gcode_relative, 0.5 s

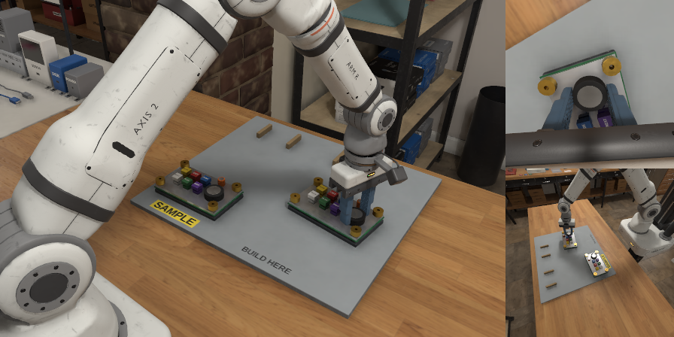R 598 -145 902, 1 0 -100, -95 32 -1, 40. Base. Camera -94 -450 1508, 64 52 -57, 63 -78 0

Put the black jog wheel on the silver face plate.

G91 G1 X0.0 Y0.0 Z1.0 A-0.1 B-0.1 C0.0 S54.7
